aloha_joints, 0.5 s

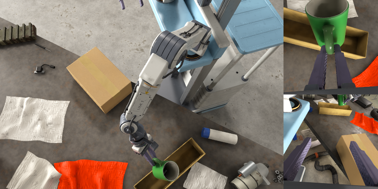R joints 23 0 144 56 81 22, 496 -60 363, 0 89 -45, 98 8 16, 80. L joints 37 46 94 -59 45 -40, 601 615 172, -23 59 -78, 77 60 22, 14. Torso joints 909. Camera 661 649 1066, -10 -35 -93, -96 29 0
[0.651, 0.801, 1.646, -1.027, 0.789, -0.700, 0.17, 0.403, 0.001, 2.517, 0.982, 1.410, 0.392, 1.00, 0.909]

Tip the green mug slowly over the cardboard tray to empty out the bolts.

[0.671, 0.817, 1.549, -0.854, 0.817, -0.777, 0.00, 0.404, 0.001, 2.517, 0.981, 1.410, 0.392, 1.00, 0.909]
